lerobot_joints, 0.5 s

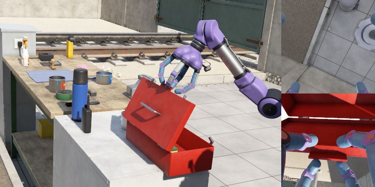R joints 56 28 80 86 -138 -19, 754 -446 304, 50 12 -86, 26 92 28, 57, tips 0 -40 176, 36 0 175, 0 37 176, -36 0 176. L joints 38 126 131 -79 103 -85, 344 362 446, 29 -3 -96, 7 -100 5, 195, tips 0 110 179, 110 0 179, 0 -110 179, -110 0 179. Camera 900 1217 733, -2 -96 -27, -100 0 7
{"right_j1.pos": 56.2, "right_j2.pos": 27.9, "right_j3.pos": 80.2, "right_j4.pos": 85.8, "right_j5.pos": -137.8, "right_j6.pos": -18.7, "right_grip.pos": 29, "right_thumb_x.pos": 0.0, "right_thumb_y.pos": -40.1, "right_thumb_z.pos": 176.5, "right_index_x.pos": 35.8, "right_index_y.pos": 0.0, "right_index_z.pos": 175.4, "right_middle_x.pos": -0.4, "right_middle_y.pos": 36.7, "right_middle_z.pos": 175.5, "right_ring_x.pos": -35.7, "right_ring_y.pos": 0.4, "right_ring_z.pos": 175.7, "left_j1.pos": 38.5, "left_j2.pos": 125.7, "left_j3.pos": 130.7, "left_j4.pos": -79.4, "left_j5.pos": 102.5, "left_j6.pos": -85.5, "left_grip.pos": 100, "left_thumb_x.pos": 0.0, "left_thumb_y.pos": 109.8, "left_thumb_z.pos": 178.8, "left_index_x.pos": 109.9, "left_index_y.pos": 0.0, "left_index_z.pos": 178.8, "left_middle_x.pos": 0.0, "left_middle_y.pos": -109.9, "left_middle_z.pos": 178.8, "left_ring_x.pos": -109.9, "left_ring_y.pos": 0.0, "left_ring_z.pos": 178.8}

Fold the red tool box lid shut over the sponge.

{"right_j1.pos": 41.6, "right_j2.pos": 42.9, "right_j3.pos": 88.4, "right_j4.pos": 100.0, "right_j5.pos": -122.6, "right_j6.pos": -24.1, "right_grip.pos": 24, "right_thumb_x.pos": 0.0, "right_thumb_y.pos": -30.4, "right_thumb_z.pos": 178.8, "right_index_x.pos": 40.6, "right_index_y.pos": 0.5, "right_index_z.pos": 179.2, "right_middle_x.pos": -0.4, "right_middle_y.pos": 30.1, "right_middle_z.pos": 178.9, "right_ring_x.pos": -34.5, "right_ring_y.pos": 0.4, "right_ring_z.pos": 179.0, "left_j1.pos": 38.4, "left_j2.pos": 125.9, "left_j3.pos": 130.8, "left_j4.pos": -79.4, "left_j5.pos": 102.4, "left_j6.pos": -85.5, "left_grip.pos": 100, "left_thumb_x.pos": 0.0, "left_thumb_y.pos": 109.8, "left_thumb_z.pos": 178.8, "left_index_x.pos": 109.9, "left_index_y.pos": 0.0, "left_index_z.pos": 178.8, "left_middle_x.pos": 0.0, "left_middle_y.pos": -109.9, "left_middle_z.pos": 178.8, "left_ring_x.pos": -109.9, "left_ring_y.pos": 0.0, "left_ring_z.pos": 178.8}
